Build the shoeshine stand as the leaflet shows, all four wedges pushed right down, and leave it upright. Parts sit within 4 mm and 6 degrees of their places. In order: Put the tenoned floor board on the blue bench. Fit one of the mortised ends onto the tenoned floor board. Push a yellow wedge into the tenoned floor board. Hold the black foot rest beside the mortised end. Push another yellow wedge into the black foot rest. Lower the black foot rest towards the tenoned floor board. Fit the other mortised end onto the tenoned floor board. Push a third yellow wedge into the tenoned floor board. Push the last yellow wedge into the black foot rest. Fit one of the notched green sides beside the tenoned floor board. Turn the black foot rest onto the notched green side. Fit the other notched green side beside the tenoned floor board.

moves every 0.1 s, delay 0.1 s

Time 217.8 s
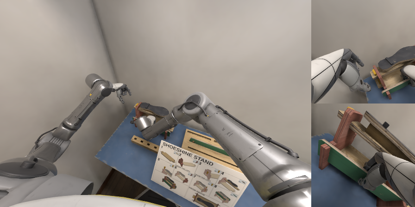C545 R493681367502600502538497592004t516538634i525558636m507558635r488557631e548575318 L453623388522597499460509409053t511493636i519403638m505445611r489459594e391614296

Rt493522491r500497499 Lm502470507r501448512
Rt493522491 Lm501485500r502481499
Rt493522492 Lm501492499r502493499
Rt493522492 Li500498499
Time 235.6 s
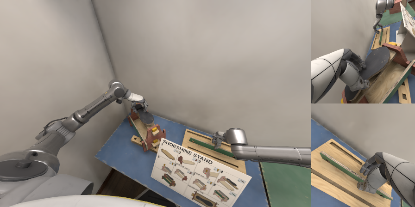C545 R607678327490597476539526589030t515527634i525574635m507573636r489574631e650566265 L477638370503599490404501474039t514477634i525422635m506421636r488421631e394607307

hold
hold
hold
Li500500499
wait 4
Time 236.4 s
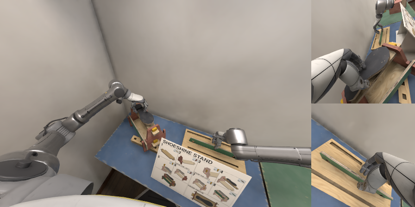C545 R607678327490597476539526589030t515527634i525574635m507573636r489574631e650566265 L477638370503599490404501474039t514477634i525421635m506421636r488421631e394607307

hold
Li501500500
L499498499t500503500i501497500m500498500r500497500
L499494499t499506500i501493500m500494500r500494500
L500491499500499500500t499509500i500490500m500491500r500491500
L501492500499497500500t498510500i499490500m500490500r500490500
L502495500498495499500t498511500i499490500m500489500r500489500
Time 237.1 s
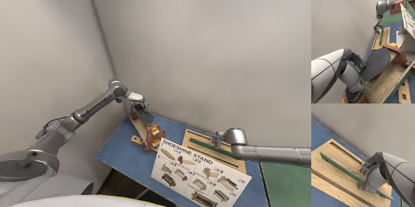C545 R607678327490597476539526589030t515527634i525574635m507573636r489574631e650566265 L477635370504599489404500472057t513485634i525412635m506412636r488412631e394606308

L502498500498495499500t498511500i500490501m500489500r500489500
L501500499498495500500t498510499i500491500m500490499r500490500
L501500499497495500500m500494500
L502500499497495499500
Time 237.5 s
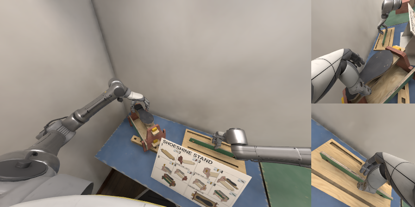C545 R607678327490597476539526589030t515527634i525574635m507573636r489574631e650566265 L478635370505599486406500465080t511497634i525401636m506401635r488400632e394607308

L502500500498495499500t500501500
L502500500498495499500
L501500500498495499500
L501500500498495500500
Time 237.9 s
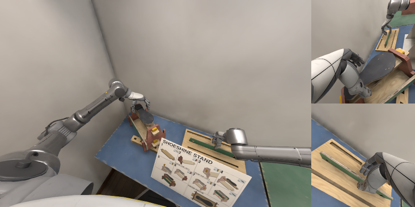C545 R607678327490597476539526589030t515527634i525574635m507573636r489574631e650566265 L479635370508598483410500457083t511498634i525400635m506399636r488399631e395608307

L501500499498495500500
L501500499498495499500
L501500500498495499500
L502500500498496499500
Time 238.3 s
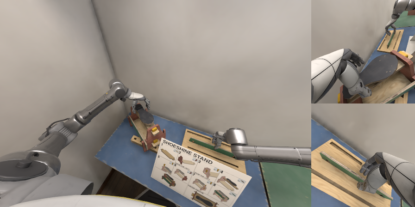C545 R607678327490597476539526589030t515527634i525574635m507573636r489574631e650566265 L480636370510598480413499451083t511498634i525400635m506399636r488399632e395609307

L502500500498496500500
L501499499499497500500
L500499499
L499499499500499500500
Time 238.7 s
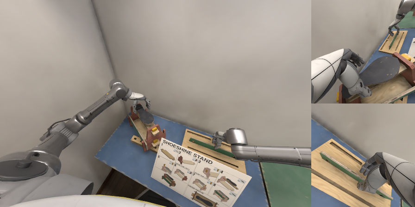C545 R607678327490597476539526589030t515527634i525574635m507573636r489574631e650566265 L481636371511597479415498447083t511498634i525400635m506399636r488399631e396610307

hold
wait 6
L500499498
L501499498
hold
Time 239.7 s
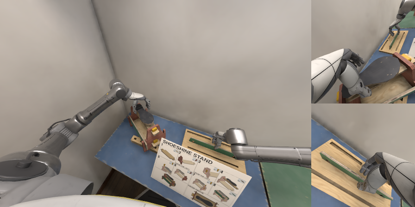C545 R607678327490597476539526589030t515527634i525574635m507573636r489574631e650566265 L481636371511597478416498446083t511498634i525400635m506399636r488399631e396610307

hold
hold
hold
L500505498
L500512496
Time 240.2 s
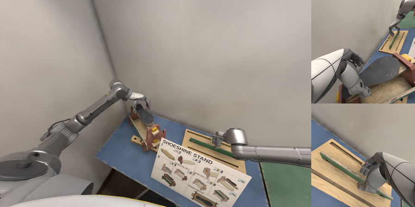C545 R607678327490597476539526589030t515527634i525574635m507573636r489574631e650566265 L481636370511597479416498446083t511498634i525400635m506399636r488399631e396610307

L501516495500500499500
L501516495
L501514495
L501511496
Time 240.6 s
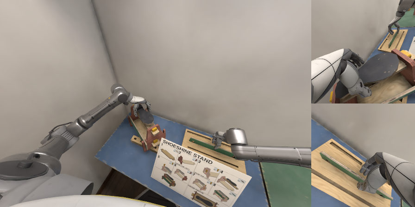C545 R607678327490597476539526589030t515527634i525574635m507573636r489574631e650566265 L482643369512597478416498446083t511498634i525400635m506399636r488399631e397613304

L500506497
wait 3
Lt500497500i500502500m500501500r500501500
Lt501494500i500506500m500505499r500505500
Lt501491500i500509500m500508499r500508500
